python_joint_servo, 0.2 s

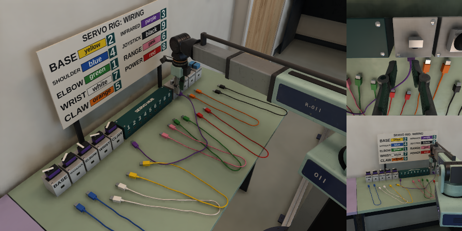R joints 85 85 156 154 0 -85 -15, 117 -765 869, 0 0 -100, -94 -34 0, 28. Torso joints 672. Base. Camera 752 72 1608, -44 -62 -65, -82 58 1
arm.servo_j([1.484, 1.486, 0.156, 0.154, 0.003, -1.485, -0.266])
arm.gripper.move(0.028)
torso.move(0.672)
base.move(0.000, 0.000, 0.000)

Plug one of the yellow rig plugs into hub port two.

arm.servo_j([1.414, 1.493, 0.141, 0.140, 0.003, -1.491, -0.283])
